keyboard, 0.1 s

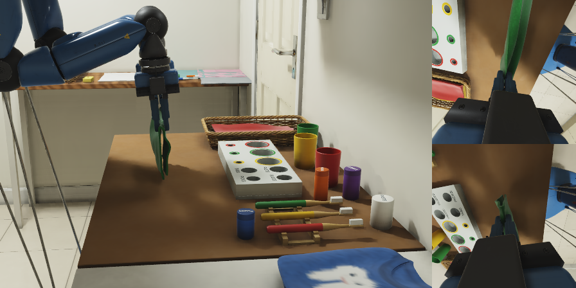R -123 293 1196, 8 100 -2, -99 8 -12, 10. L -145 294 1375, 9 100 -3, -99 8 -12, 7. Base. Camera 447, 0 27 96, 100 0 0

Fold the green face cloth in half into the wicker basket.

R> d6 r7 w4 q2 l1 x4 L> r7 w4 q2 l1
